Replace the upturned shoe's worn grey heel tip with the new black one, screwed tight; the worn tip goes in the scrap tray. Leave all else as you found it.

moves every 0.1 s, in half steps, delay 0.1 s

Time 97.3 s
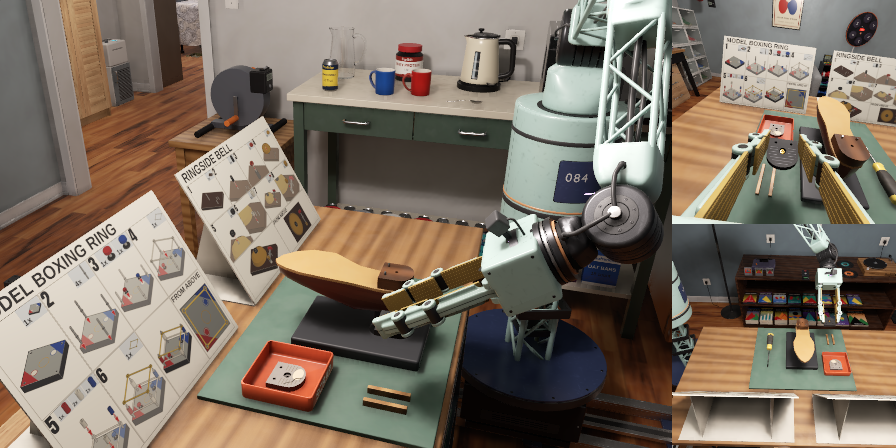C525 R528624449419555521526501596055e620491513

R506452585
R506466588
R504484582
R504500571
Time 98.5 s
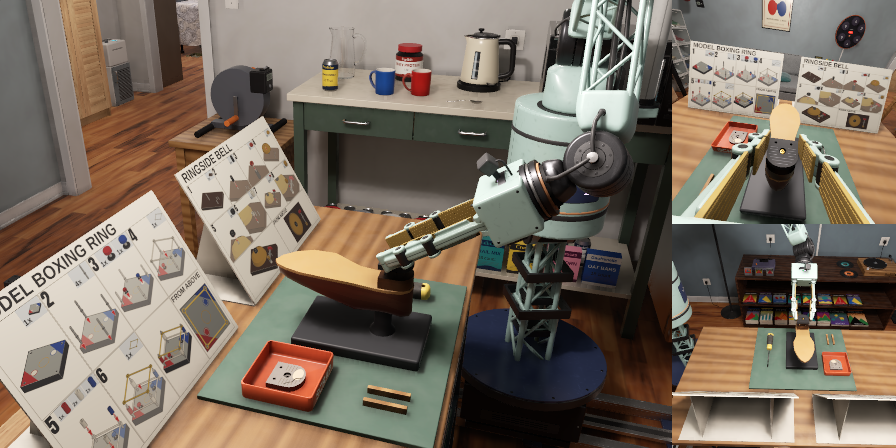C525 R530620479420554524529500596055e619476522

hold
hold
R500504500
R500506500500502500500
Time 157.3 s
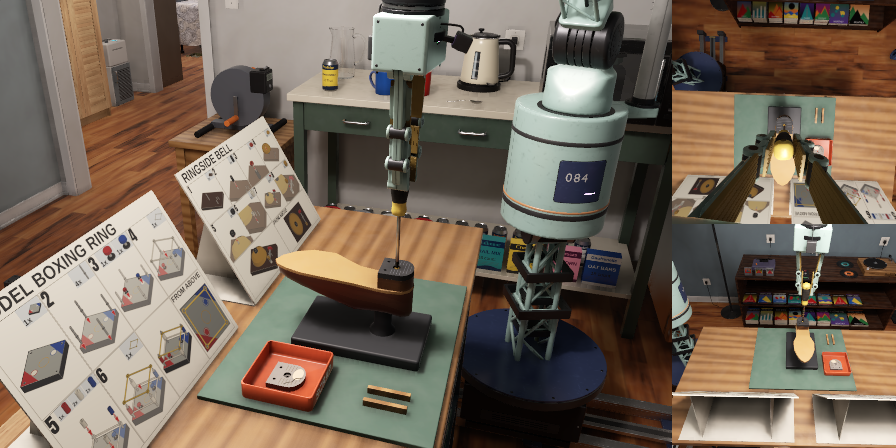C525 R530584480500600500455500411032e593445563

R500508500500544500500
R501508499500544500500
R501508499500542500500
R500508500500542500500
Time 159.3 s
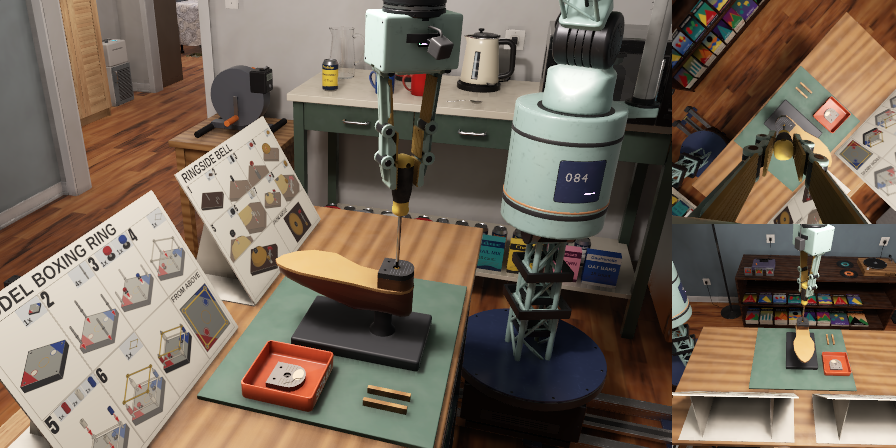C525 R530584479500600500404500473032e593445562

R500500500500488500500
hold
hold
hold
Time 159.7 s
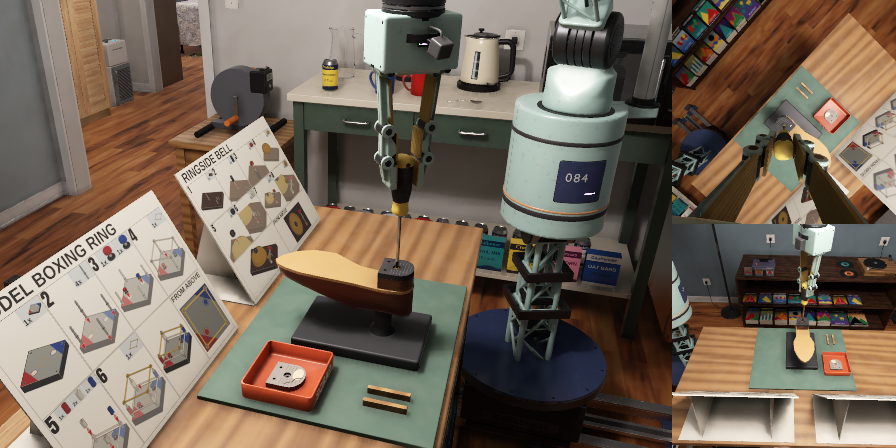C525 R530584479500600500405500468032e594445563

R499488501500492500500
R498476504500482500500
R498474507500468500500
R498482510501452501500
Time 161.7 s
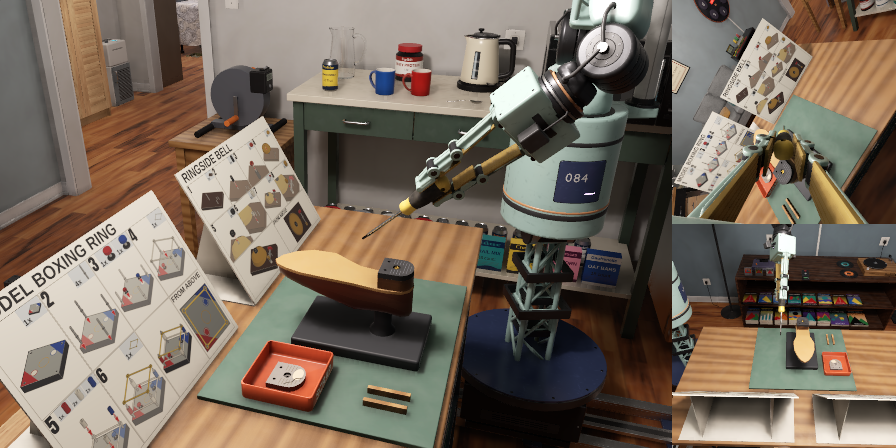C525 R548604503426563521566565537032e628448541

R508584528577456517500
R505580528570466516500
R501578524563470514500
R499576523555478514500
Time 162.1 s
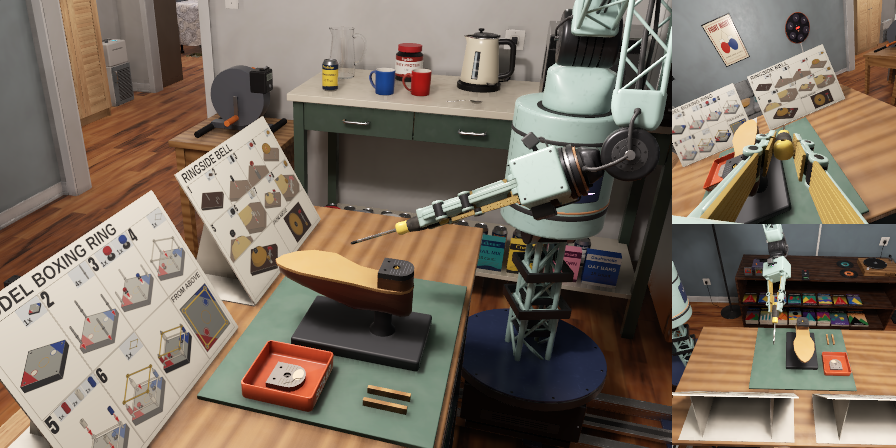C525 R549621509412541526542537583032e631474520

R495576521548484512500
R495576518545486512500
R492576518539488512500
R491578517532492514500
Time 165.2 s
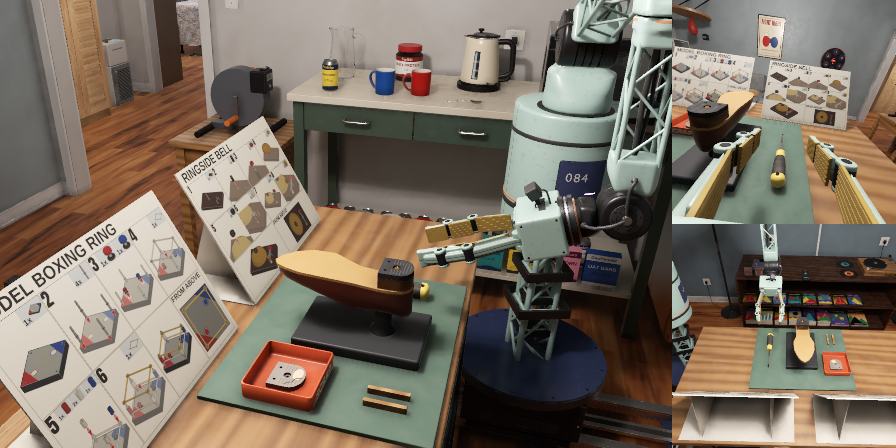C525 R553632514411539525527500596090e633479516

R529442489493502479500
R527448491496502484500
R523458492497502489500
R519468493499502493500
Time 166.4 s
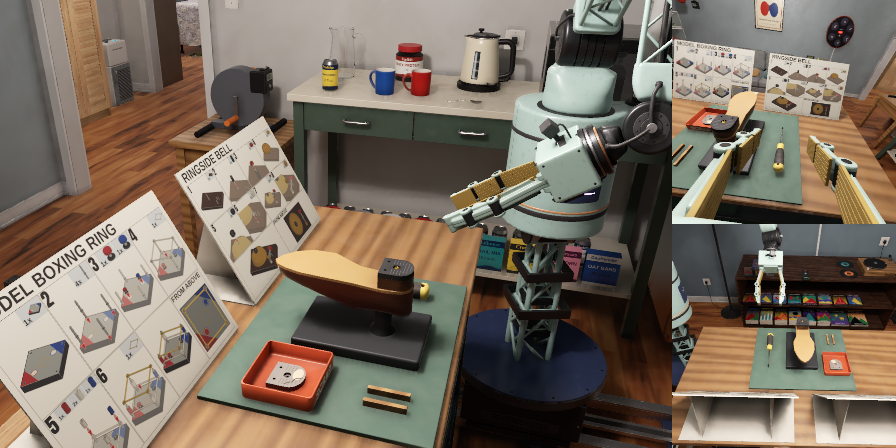C525 R562615511419554524528500596090e638458530

hold
hold
hold
hold
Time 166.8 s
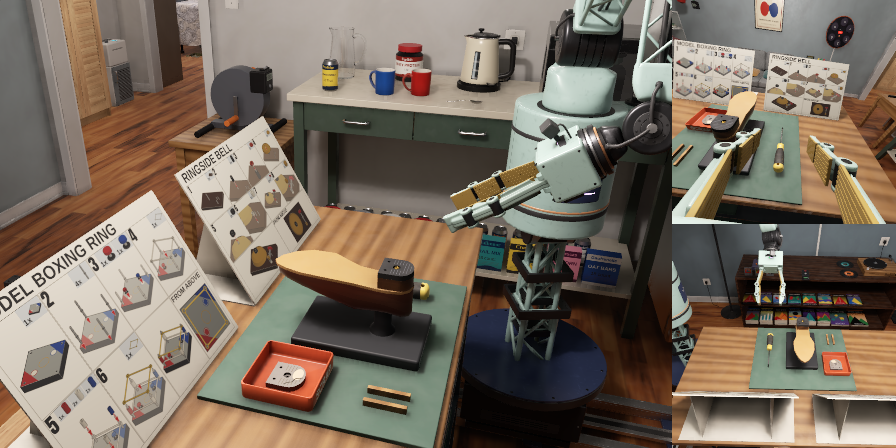C525 R562615511419554524528500596090e638458530

done
